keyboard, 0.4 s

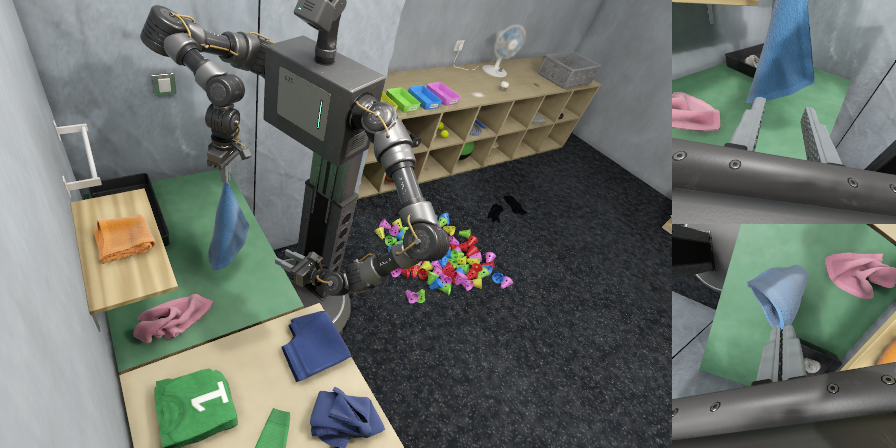R -216 853 1037, 0 100 0, -36 0 -93, 1. L -14 1052 911, -81 18 56, 58 5 82, 40. Base. Camera 2058, 10 69 72, 99 -15 0

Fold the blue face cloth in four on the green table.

R> a6 r13 s4 e8 x1 L> a4 f7 w1 i2 q3 j2
